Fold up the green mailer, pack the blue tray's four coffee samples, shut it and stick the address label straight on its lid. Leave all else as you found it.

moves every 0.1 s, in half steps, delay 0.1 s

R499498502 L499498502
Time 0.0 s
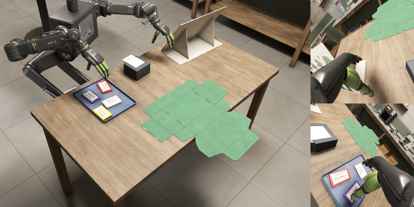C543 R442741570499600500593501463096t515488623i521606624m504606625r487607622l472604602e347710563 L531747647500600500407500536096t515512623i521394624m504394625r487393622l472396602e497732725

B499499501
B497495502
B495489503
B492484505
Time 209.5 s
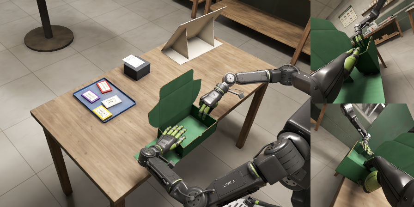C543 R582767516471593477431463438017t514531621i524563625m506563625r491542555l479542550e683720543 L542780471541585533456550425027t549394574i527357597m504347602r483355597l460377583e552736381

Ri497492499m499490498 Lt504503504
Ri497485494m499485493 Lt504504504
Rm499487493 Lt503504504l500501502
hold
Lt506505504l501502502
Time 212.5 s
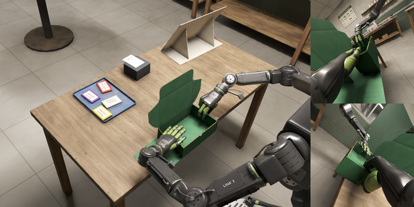C543 R581767515469592476431461439011t514531621i522557623m504558624r491541553l479542550e683721542 L542779471540586533455550425027t550394574i527357597m504347602r483355597l459375582e552736381

L503512497l501500500
Lt501503502l501502505
Lt500502502l501503506
Lt504503502l500502503
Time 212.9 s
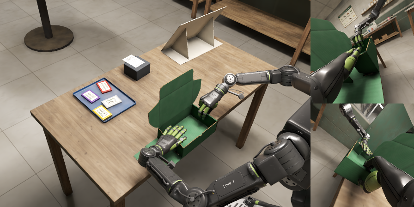C543 R581767515469592476431461439011t514531621i522557623m504558624r491541553l479542550e683721542 L543779470540586533455549425027t551394574i527357597m504347602r483355597l460373578e552736380

Lt505503502l500502503
hold
hold
L503494499t503502502l500501501
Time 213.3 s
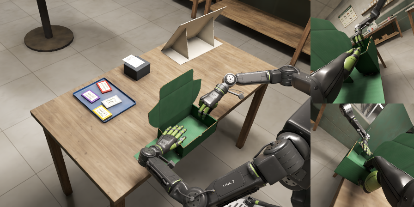C543 R581767515469592476431461439011t514531621i522557623m504558624r491541553l479542550e683721542 L542779471540585533456549425028t549395574i527357597m504347602r483355597l460376584e552736381

L504478501501502504500l500501501
L509472518495506515500t501501501
L515476534489510530500t503500499
L521490546481514540500t503499498
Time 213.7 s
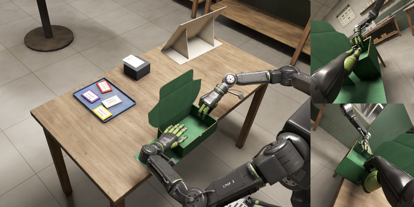C543 R581767515469592476431461439011t514531621i522557623m504558623r491541553l479542550e683721542 L543776472537588530452546425029t552396576i527357597m504347602r483355597l460377585e551734380

L524502551478514543500
L525508554478516537500t501500499
L527514555476514528500t501500500e485484573
L527518553475514526500
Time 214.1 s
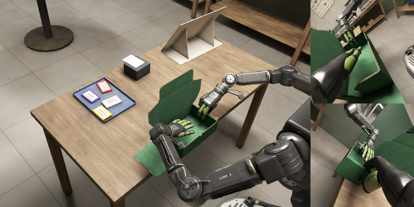C543 R581767515469592476431461439011t514531621i522557623m504558623r491541553l479542550e683721542 L547776481512599513434517427029t555396574i527357597m504347602r483355597l460378585e547730390

L525520548476514524500
L516512530485508514500
hold
hold
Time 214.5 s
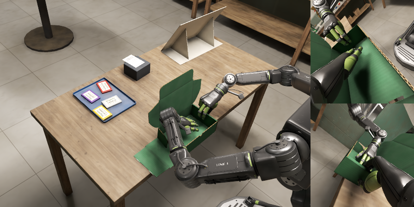C543 R581767515469592476431461439011t514531621i522557623m504558623r491541553l479542550e683721542 L551780490496600496426494433029t556396574i527357597m504347602r483355597l460378585e546727405

hold
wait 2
L499500502
L499502502
hold
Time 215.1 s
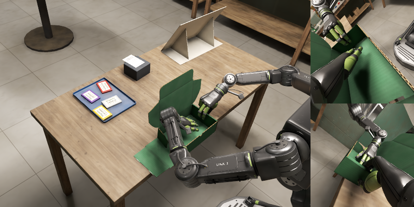C543 R581767515469592476431461439011t514531621i522557623m504558623r491541553l479542550e683721542 L551780490496600496426494433029t556396574i527357597m504347602r483355597l460378585e546727405

hold
hold
L503484505488500513500
L505468510475500528500
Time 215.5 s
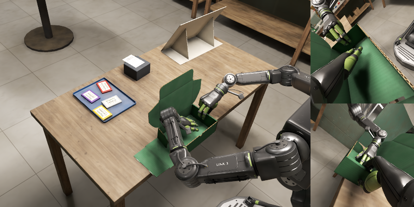C543 R581767515469592476431461439011t514531621i522557623m504558623r491541553l479542550e683721542 L551780490495600495427493433029t556396574i527357597m504347602r483355597l460378585e546728405

L508460513470500535500
L509462511468500534500
L507462511469500532500
L505466510471500531500
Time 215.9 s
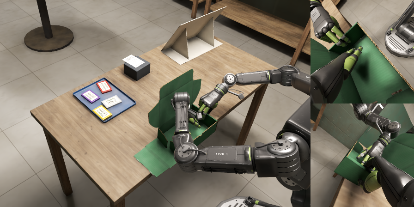C543 R581767515469592476431461439011t514531621i522557623m504558623r491541553l479542550e683721542 L552771492471592473432460438029t556396574i527357597m504347602r483355597l460378585e545720416

L503478505483500520500
L499492502494500506500
hold
L500500500
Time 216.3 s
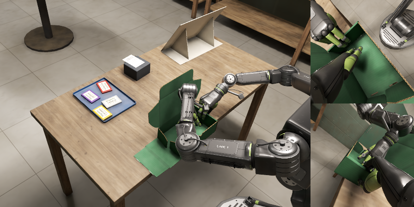C543 R581767515469592476431461439011t514531621i522557623m504558623r491541553l479542550e683721542 L552767493460584464438446443029t556396574i527357597m504347602r483355597l460378585e546716425

L499500496503500497500
L491504481518496483500
L480510464533492468500
L473512454539490462500
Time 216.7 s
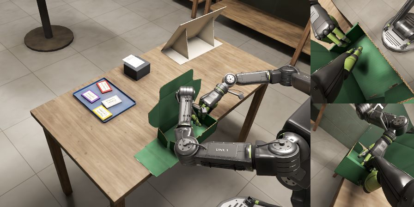C543 R581767515469592476431461439011t514531621i522557623m504558623r491541553l479542550e683721542 L551768491469590471435457437029t556396574i527357597m504347602r483355597l460378585e545717420

L473512452540490460500
L473512454540490460500
L474512456540490460500
L474512456538488458500
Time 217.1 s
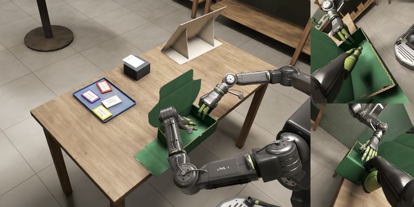C543 R581767515469592476431461439011t514531621i522557623m504558623r491541553l479542550e683721542 L547771481498600499433498426029t556396574i527357597m504347602r483355597l460378585e543724396

L475514459535488456500e521522433
L479514460531488455500
L482516465527488454500
L487522475519490466500
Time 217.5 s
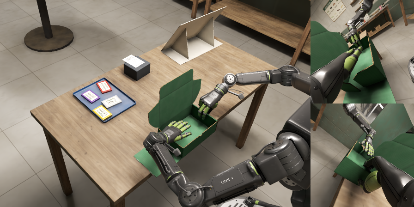C543 R581767515469592476431461439011t514531621i522557623m504558623r491541553l479542550e683721542 L543773473529592525447538424029t556396574i527357597m504347602r483355597l460378585e548729381

L494524486510494480500
L497526495
L500528500
L501528503
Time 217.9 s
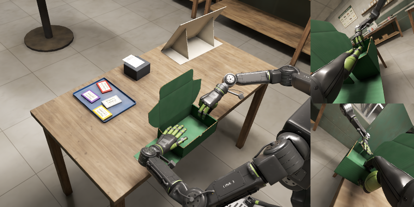C543 R581767515469592476431461439011t514531621i522557623m504558623r491541553l479542550e683721542 L542778470540586533455550425029t556396574i527357597m504347602r483355597l460378585e551734379

L500530500
L500530500
Lt499501502
hold
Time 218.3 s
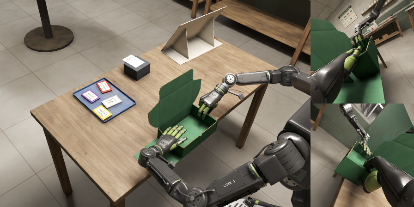C543 R581767515469592476431461439011t514531621i522557623m504558623r491541553l479542550e683721542 L542779471540585533456550426028t556395572i527357597m504347602r483355597l460378585e552735381

Lt498501503l500499499
Ri499493497m501493496r499501501 Lt499502504
R507524498i500498499m500498499r500500501 L503528497500502500500
R507512498t500499500i500501500m500501500r500500499 Lt499502504
R507502498t500497500i500503500m499503500r500500499 L503528499
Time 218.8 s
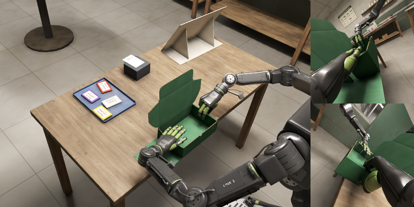C543 R581766515470592476430462439012t514531621i522558624m504559624r491541553l479542550e683721542 L542779471540586533455550426028t555396573i527357597m504347602r483355597l460377584e551735381

R504488499t500494500i500504500m499504499 Ll500501501
R499470502500498494500t501490502i500514501m500515500r499499506l500499501e493472510
R496454505504498495500i501516501m501517500r499499509l500498505
R496448505504498495500t501493503i501515501m501515501r499499507l500499504 Lt498501504
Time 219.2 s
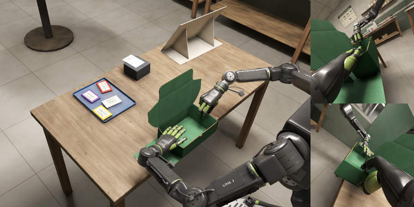C543 R582762515474594476430465438032t514523622i523569625m503570624r491540556l479541551e682717544 L542779471540586533455550426029t556396574i527357597m504347602r483355597l460377585e551735381

R495448503504498493500i501505501m503504501r499500506l500499506
R492446500512500487500i500499500m502498501
R489446494522500477500r500501503l500499504 Lt498501503
R487446494529500469500i500498500r500500502l500500502 Lt498501503
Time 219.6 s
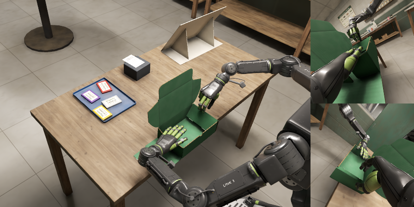C543 R582753515479596481429472436045t515518625i524578625m506578625r490540563l478539557e680708546 L542779471540586533455550426030t557397575i527357597m504347602r483355597l460377585e551735381

R485448493533500462500r500500502e433404492
R486446491535500461500e422402480 Lt496500503e505508506
R488450492532500464500e427416471
R493470496522500477500
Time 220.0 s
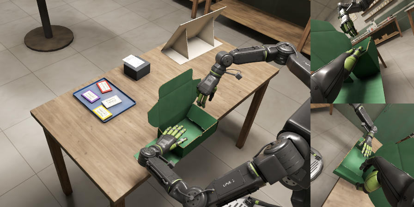C543 R580740514508599507426511433043t515518625i524576625m506576625r490540566l478539559e666689544 L542779471540586533455550426030t558397575i527357597m504347602r483355597l460377585e551735381

R496488499 Lt495500503
R499500502501500498500
Lt498501503
R497500501 Lt497501503
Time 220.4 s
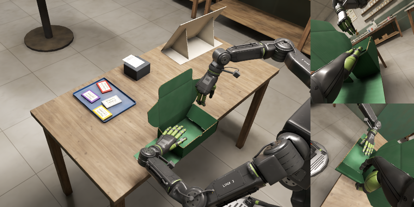C543 R580737514515598513427520435043t515518625i524576625m506576625r490540566l478539559e660683541 L542779471540586533455550426029t555396575i527357597m504347602r483355597l460377585e551735380

hold
Rt501500500
Rt516507500i501511500m501504501r500500502 Lt498501502l500499500
Rt541526493i502531496m501520503r500500516l501499506
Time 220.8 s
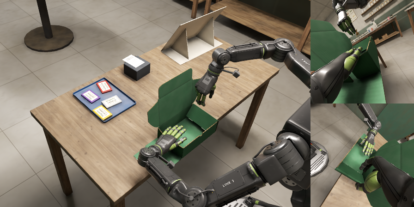C543 R580737514515598513427520435043t516518625i524576625m506576625r490540566l478539559e660683541 L542779471540586533455550426029t554396575i527357597m504347602r483355597l460377585e551735381

Rt551547478i503555481m500547498r496526548l497508530 Lt498500502
Rt535561461i502549477m498560485r493577546l487542544 Lt500501502
Rt500562455i500528482m498547480r493597515l479576522 Lt498500502l500501501
Rt485542469i500511491m498524484r497572486l483568498 Lt498501503
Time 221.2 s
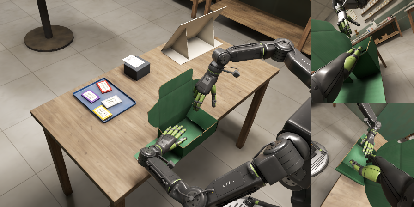C543 R580737514515598513427520435045t572574596i527633607m505633619r484590621l469562602e660683541 L542779471540586533455550426029t555396574i527357597m504347602r483355597l460376585e551735381

Rt491518485i500507493m499512489r499532482l494535487 Lt498501503
Rt497505496i500497501m500503497r500510491l499511491 Ll499499499
Rt502498501i498473512m500483509r501494504l501502498
Rt501497504i497452510m500455514r503468513l504487506 Ll499499499
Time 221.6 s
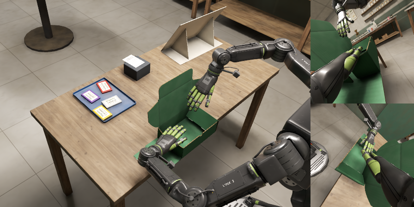C543 R580737514515598513427520435025t560603573i526636603m504648607r483641601l459617591e660683541 L542779471540586533455550426029t556396574i527357597m504347602r483355597l460376584e551735380

Rt503495505i498453501m500445504r503448509l507466508
Rt503495504i499469492m500458494r503455499l507460500 Ll500501501
Rt500498502r501473494l505472495
Rt502497501m500493496l502487495 Lt497501503l500501500
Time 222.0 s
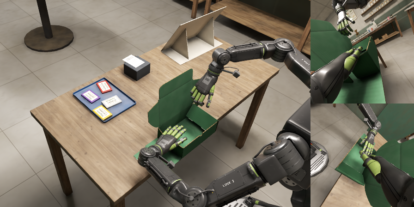C543 R580737514515598513427520435000t563598579i523582606m504588614r486587610l467578596e660683541 L542779471540586533455550426029t556396574i527357597m504347602r483355597l460376584e551735380

Rt502498501r500494497l501494497
Rl500496498 Ll500501500
hold
Ri499494504m499493504r500494504l499495503 Lt498500502l500500499
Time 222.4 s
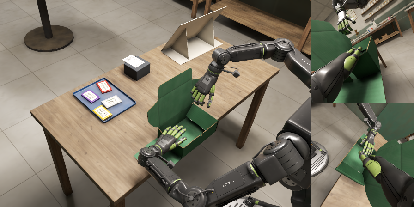C543 R580737514515598513427520435000t564595580i523580605m504585611r486579606l468569591e660683541 L542779471540586533455550426029t555396575i527357597m504347602r483355597l460377584e551735381

Rr500494504l501495503 Ll500499499
Ri500494503m499493504r500494503l502495503 Ll500498498
Ri500494503m500493503r500493503l503495502 Lt498501503l501501502
Ri500493503m500493503r500493503l502495502 Ll501502503
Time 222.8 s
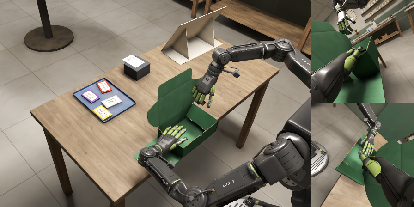C543 R580737514515598513427520435000t565595580i523574609m503577616r486572610l469563595e660683541 L542779471540586533455550426029t556396574i527357597m504347602r483355597l460376583e551735380

Ri499493503m500493503r500493503l501495502 Ll501502503
Ri499493502m500493502r501493502l501495502 Ll500500501
Ri499493502m500492502r501493502l500495502 Ll500500501
Ri499493502m501492502r501493502l500498502 Lt497501503
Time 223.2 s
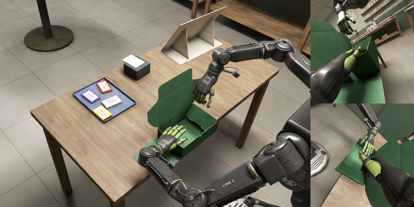C543 R580737514515598513427520435000t565595580i522565613m503568620r487563614l471557598e660683541 L542779471540586533455550426029t557396574i527357597m504347602r483355597l461377585e551735380

Ri500493501m501492501r501493501l500500503
Ri500493501m501492501r501496502l500502503 Lt496501503l500502502
Ri500493501m500496502r500499503l500503503
Ri499493500m500499503r500502503l500503503 Lt497500503
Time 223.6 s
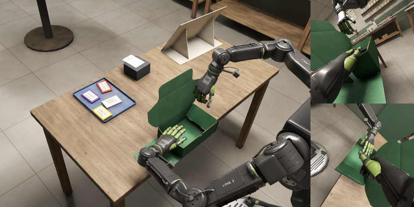C543 R580737514515598513427520435000t565595580i521556615m505558622r488556617l471557602e660683541 L542779471540586533455550426029t554396575i527357597m504347602r483355597l461379587e551735381

Ri499493500m500502503r499503503l499504503 Lt497500502l499500500
Ri499494500r500503503l499504502 Ll499499499
R499500502i500497501l499504502 Lt499501503
R499502504i500500503r500501501l500504502 Ll500500499
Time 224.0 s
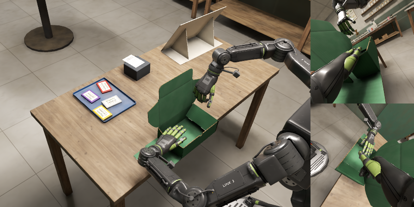C543 R580737514515598513427520435000t565595580i520548615m504559625r488560621l470562605e660683541 L542779471540586533455550426028t553395574i527357597m504347602r483355597l460378587e551735380

Ri500502503l500503502 Lt500502503l500499499
R499500502i500503503l500503502 Ll500499498
Ri500504503l499503502
Ri500504503l499504501
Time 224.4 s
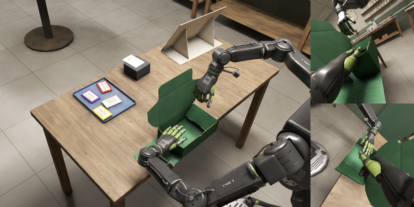C543 R580738515515598513427520435000t565595580i520550619m504559625r488560622l470566607e660683541 L542779471540586533455550426029t555396575i527357597m504347602r483355597l460377585e551735381

Ri500504503l499505501
Ri500506503l498509501 Lt498501503
Ri501506503
Ri501505503l499507500 Ll500501501
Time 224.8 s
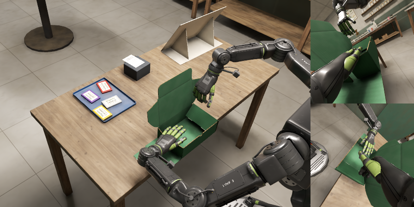C543 R580737515515598513427520435000t565595580i520557623m504559625r488560622l468575609e660683541 L542779471540586533455550426029t555396575i527357597m504347602r483355597l460377584e551735381

Rl499506500
Rl499505500 Lt499501502
Rl499504500
hold
Lt498500502
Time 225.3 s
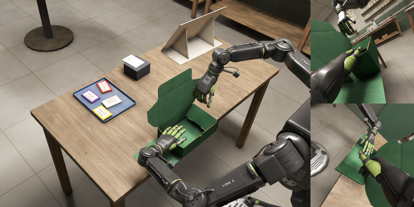C543 R580737515515598513427520435000t565595580i521561626m504559625r488560622l467583610e660683541 L542779471540586533455550426029t555396575i527357597m504347602r483355597l460378585e551735381

hold
Lt499501502
Ll500500501
hold
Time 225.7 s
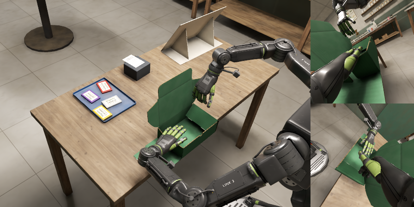C543 R580737515515598513427520435000t565595580i521561626m504559625r488560622l467584609e660683541 L542779471540586533455550426029t555396574i527357597m504347602r483355597l460378585e551735380

hold
Lt498501503l499500500
hold
R490514491507500492500 Lt497500502
R475540473519500479500 Lt498500502
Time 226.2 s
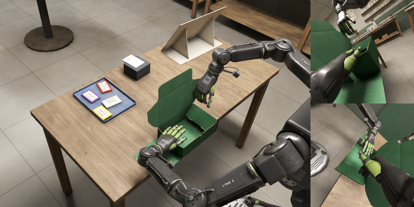C543 R580737515515598513427520435000t565595580i521561626m504559625r488560622l467584609e660683541 L542779471540586533455550426029t555396574i527357597m504347602r483355597l460377585e551735381

R464560461528498471500
R459566456529498467500 Lt499501502
R466566462525500472500 Lt499501503
R475564473521500481500 Lt498501503l501500500
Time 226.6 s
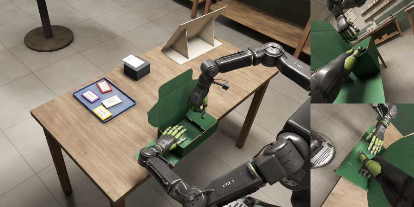C543 R574749508534589529434545440000t565595580i521561626m504559625r488560622l467584609e642684529 L542779471540586533455550426028t556395574i527357597m504347602r483355597l459377585e551735380

R488562486512500489500e464550461 Le506510506
R495560494e488566484
R498558499e502564494
R501556503e504556495
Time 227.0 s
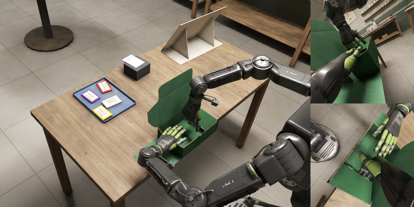C543 R571762504543582538439557445000t565595580i521561626m504559625r488560622l467584609e633694520 L542779471540586533455550426029t556396574i527357597m504347602r483355597l460377585e551735380

R508544507e510544503
R518528516e518530516 Lt497501503
R524514524e524516524
R525504527
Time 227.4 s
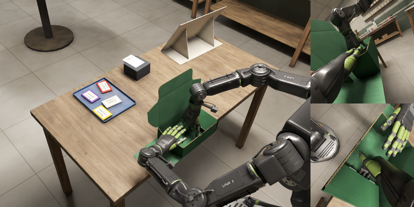C543 R573772506543582538439557445000t565595580i521561626m504559625r488560622l467584609e635704521 L542779471540586533455550426029t556396574i527357597m504347602r483355597l460377585e551735380

R521500519 Lt498501503
R512500510 Lt498501503
Ll499500501
Lt498501503
